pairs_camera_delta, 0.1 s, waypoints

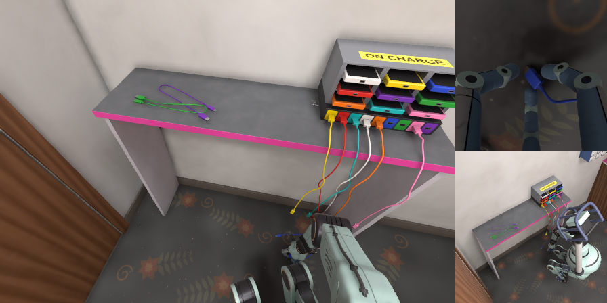R 345 569 1121, -12 63 77, 98 20 -1, 31, tips 0 -25 147, 20 12 147, -19 11 146. Base. Head -15 50. Camera 1253, 0 -64 -77

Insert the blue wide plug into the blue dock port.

position x=+0 y=+0 z=+0 rotation rx=+0.1 ry=+0.3 rz=-0.4 grip=-14 thumb thumb_x=+0 thumb_y=+14 thumb_z=+0 index index_x=-3 index_y=-2 index_z=+0 middle middle_x=+3 middle_y=-2 middle_z=+0 | base forward=+0 left=+0 turn_left=+0.0 | head pan=-0.4 tilt=-0.1
